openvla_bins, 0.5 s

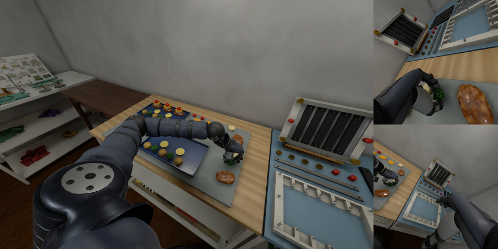R 301 128 145, 0 77 63, 65 -48 59, 96, tips 15 -12 123, 21 106 124, 4 106 125, -13 107 122, -28 104 102. L 213 174 610, 0 77 63, -98 11 -14, 29, tips 16 -23 124, 24 -67 126, 7 -68 126, -10 -40 62, -21 -39 56. Base. Camera 560, 0 -77 -63

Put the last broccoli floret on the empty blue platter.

128 128 128 128 128 128 255 128 128 128 128 128 128 128 128 128 128 128 128 128 128 128 95 107 107 128 128 128 39 128 129 128 128 128 128 128 128 128 128 128 127 128 127 127 128 128 128
